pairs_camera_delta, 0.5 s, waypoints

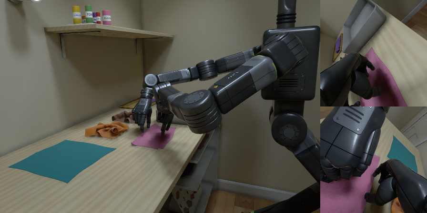R -69 99 1096, 3 97 26, -37 25 -90, 32, tips 15 15 124, 15 79 126, 6 44 74, -10 40 66, -21 39 60. L 24 108 1066, -18 94 28, -33 21 -92, 31, tips 15 -15 124, 15 -78 126, 6 -44 74, -10 -40 66, -21 -39 59. Base. Camera 1191, -2 -97 -24

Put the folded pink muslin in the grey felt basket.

R: position x=+0 y=+21 z=+5 rotation rx=-0.9 ry=+0.0 rz=+0.3 thumb thumb_x=+0 thumb_y=+0 thumb_z=+0 index index_x=+0 index_y=+0 index_z=+0 middle middle_x=+0 middle_y=+0 middle_z=+0 ring ring_x=+0 ring_y=+0 ring_z=+0 little little_x=+0 little_y=+0 little_z=+0 | L: position x=+0 y=+18 z=+4 rotation rx=+1.0 ry=+0.1 rz=-0.4 grip=+1 thumb thumb_x=+0 thumb_y=+0 thumb_z=+0 index index_x=+0 index_y=+0 index_z=+0 middle middle_x=+0 middle_y=+0 middle_z=+0 ring ring_x=+0 ring_y=+0 ring_z=+0 little little_x=+0 little_y=+0 little_z=+0 | base forward=+0 left=+0 turn_left=+0.0
